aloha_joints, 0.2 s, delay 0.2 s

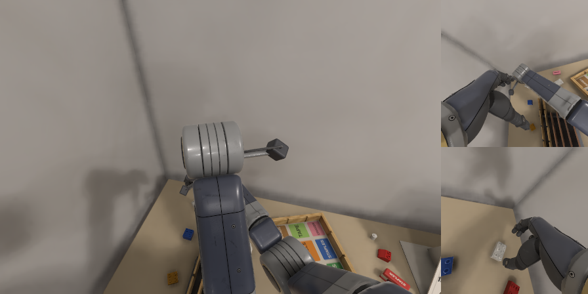R joints -10 43 -15 46 17 -52 -12, 644 1 83, 0 0 -100, 86 51 0, 64, tips 15 7 125, 24 86 125, 6 86 126, -10 40 66, -22 39 59. L joints -82 65 46 103 -67 -98 -1, 428 -47 380, 0 0 -100, -100 0 0, 96, tips 15 12 123, 21 -106 124, 4 -106 125, -13 -107 122, -28 -104 102. Torso joints 650. Base. Camera 120 -13 760, 75 -12 -65, -15 -99 0
[-1.426, 1.135, 0.800, 1.792, -1.163, -1.713, -0.015, 1.00, 0.015, 0.012, 0.123, 0.021, -0.106, 0.124, 0.004, -0.106, 0.125, -0.013, -0.107, 0.122, -0.028, -0.104, 0.102, -0.181, 0.759, -0.261, 0.805, 0.302, -0.905, -0.211, 0.67, 0.015, 0.007, 0.125, 0.024, 0.086, 0.125, 0.006, 0.086, 0.126, -0.010, 0.040, 0.066, -0.022, 0.039, 0.059, 0.650, 0.000, 0.000, 0.000]

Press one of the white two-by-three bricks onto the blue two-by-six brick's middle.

[-1.427, 1.135, 0.800, 1.793, -1.163, -1.714, -0.015, 1.00, 0.015, 0.012, 0.123, 0.021, -0.106, 0.124, 0.004, -0.106, 0.125, -0.013, -0.107, 0.122, -0.028, -0.104, 0.102, -0.183, 0.752, -0.261, 0.790, 0.303, -0.885, -0.215, 0.67, 0.015, 0.007, 0.125, 0.024, 0.087, 0.125, 0.006, 0.086, 0.126, -0.010, 0.040, 0.066, -0.021, 0.039, 0.059, 0.650, 0.000, 0.000, 0.000]
